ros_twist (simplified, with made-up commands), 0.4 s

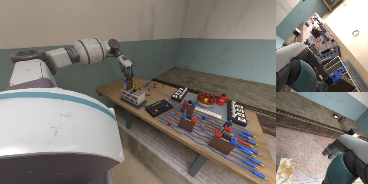R 805 -214 359, 0 0 -100, 100 -1 0, 119, tips 21 -14 152, 30 130 154, 6 130 155. L 365 772 206, 17 3 -99, -55 84 -7, 3, tips 21 -45 153, 34 -68 155, 9 -67 153. Base. Head 70 31. Camera 193 85 494, 29 80 -52, 94 -34 0

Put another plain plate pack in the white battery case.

right_twist: {linear: {x: 0.000, y: 0.000, z: 0.000}, angular: {x: 0.00, y: 0.00, z: 0.00}}
right_gripper: {position: 0.119}
right_thumb: {thumb_x: 0.000, thumb_y: 0.000, thumb_z: 0.000}
right_index: {index_x: 0.000, index_y: 0.000, index_z: 0.000}
right_middle: {middle_x: 0.000, middle_y: 0.000, middle_z: 0.000}
left_twist: {linear: {x: 0.001, y: 0.000, z: -0.030}, angular: {x: 0.00, y: 0.00, z: 0.00}}
left_gripper: {position: 0.000}
left_thumb: {thumb_x: 0.000, thumb_y: 0.000, thumb_z: 0.000}
left_index: {index_x: 0.000, index_y: 0.000, index_z: 0.000}
left_middle: {middle_x: 0.000, middle_y: 0.000, middle_z: 0.000}
cmd_vel: {linear: {x: 0.000, y: 0.000}, angular: {z: 0.000}}
head: {pan: 0.00, tilt: 0.00}
